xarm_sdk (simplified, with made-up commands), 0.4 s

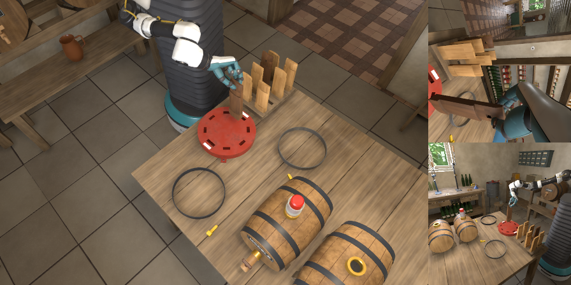R 534 -505 1087, 68 -15 -72, 22 97 1, 8, tips 15 36 124, 23 59 125, 6 59 125, -10 43 56, -22 42 51. Base. Camera 874 -1169 1909, -30 43 -85, 87 50 -5
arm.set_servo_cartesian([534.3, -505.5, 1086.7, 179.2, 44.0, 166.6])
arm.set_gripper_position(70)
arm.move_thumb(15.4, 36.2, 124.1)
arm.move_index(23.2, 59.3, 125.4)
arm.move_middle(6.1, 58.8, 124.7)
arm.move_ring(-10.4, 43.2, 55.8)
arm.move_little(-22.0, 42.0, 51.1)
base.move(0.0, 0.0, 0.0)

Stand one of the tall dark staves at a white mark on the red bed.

arm.set_servo_cartesian([487.7, -585.5, 1040.3, 179.7, 44.5, 164.4])
arm.set_gripper_position(0)
arm.move_thumb(17.0, 52.6, 118.1)
arm.move_index(21.8, 50.8, 122.6)
arm.move_middle(6.1, 51.5, 121.7)
arm.move_ring(-10.6, 43.5, 55.5)
arm.move_little(-21.6, 42.0, 51.2)
base.move(0.1, -0.1, 0.0)
